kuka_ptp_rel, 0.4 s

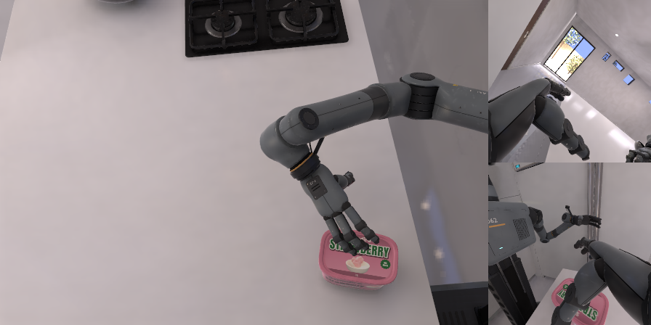R joints 53 49 -26 85 135 -110 -22, 470 -147 228, -70 11 -71, -4 98 19, 96, tips 17 -36 107, 32 130 106, 6 131 108, -20 131 104. L joints -22 32 28 137 -101 44 -126, 451 223 274, 47 -86 -19, -88 -47 -4, 96, tips 17 13 122, 29 -106 124, 6 -107 125, -18 -107 121. Torso joints 718. Camera 671 247 1166, 3 -49 -87, -100 6 -7

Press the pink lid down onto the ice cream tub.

END
